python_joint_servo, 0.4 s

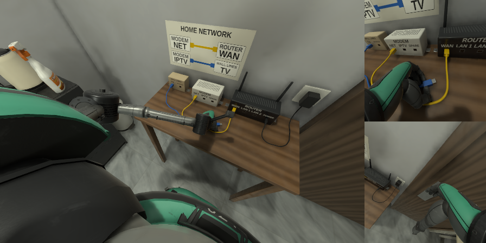R joints 103 62 -40 90 75 -113 19, 458 -381 518, 0 0 -100, 100 0 0, 96, tips 15 -12 123, 21 106 124, 4 106 125, -13 107 122, -28 104 102. L joints 56 44 -86 110 9 -66 123, 497 79 0, 23 -39 -89, -86 -50 0, 5, tips 17 -30 107, 19 -59 108, 6 -43 74, -10 -40 66, -22 -39 60. Torso joints 275. Base. Head 29 48. Camera 108 38 520, 51 32 -80, 48 -88 -4
right.servo_j([1.790, 1.076, -0.690, 1.566, 1.314, -1.970, 0.333])
right.gripper.move(0.096)
right.move_thumb(0.015, -0.012, 0.123)
right.move_index(0.021, 0.106, 0.124)
right.move_middle(0.004, 0.106, 0.125)
right.move_ring(-0.013, 0.107, 0.122)
right.move_little(-0.028, 0.104, 0.102)
left.servo_j([0.984, 0.763, -1.508, 1.918, 0.165, -1.158, 2.152])
left.gripper.move(0.005)
left.move_thumb(0.017, -0.030, 0.107)
left.move_index(0.019, -0.059, 0.108)
left.move_middle(0.006, -0.043, 0.074)
left.move_ring(-0.010, -0.040, 0.066)
left.move_little(-0.022, -0.039, 0.060)
torso.move(0.275)
base.move(0.000, 0.000, 0.000)
head.move(0.501, 0.846)

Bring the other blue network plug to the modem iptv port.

left.servo_j([0.984, 0.763, -1.508, 1.919, 0.166, -1.159, 2.151])
left.gripper.move(0.000)
left.move_thumb(0.018, -0.035, 0.105)
left.move_index(0.020, -0.054, 0.106)
left.move_middle(0.006, -0.043, 0.071)
left.move_ring(-0.010, -0.040, 0.063)
left.move_little(-0.021, -0.039, 0.057)
